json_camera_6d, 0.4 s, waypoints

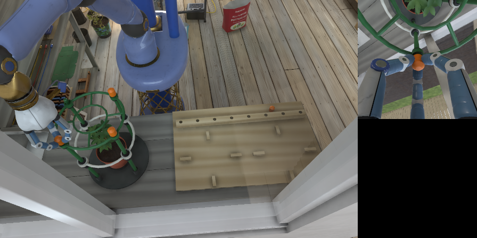R -324 54 650, 9 62 78, 53 63 -56, 14, tips 0 -14 146, 14 8 146, -12 8 146. Base. Camera 887, -7 -54 -84
{"arm": {"position": [-0.324, 0.054, 0.650], "rotation": [0.842, -0.463, 0.276, 0.532, 0.631, -0.564], "gripper": 0.014, "thumb": [0.000, -0.014, 0.146], "index": [0.014, 0.008, 0.146], "middle": [-0.012, 0.008, 0.146]}, "base": [0.000, 0.000, 0.000]}

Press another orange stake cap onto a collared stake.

{"arm": {"position": [-0.324, 0.056, 0.653], "rotation": [0.842, -0.463, 0.276, 0.532, 0.631, -0.565], "gripper": 0.013, "thumb": [0.000, -0.015, 0.146], "index": [0.015, 0.009, 0.146], "middle": [-0.013, 0.008, 0.146]}, "base": [0.000, 0.000, 0.000]}
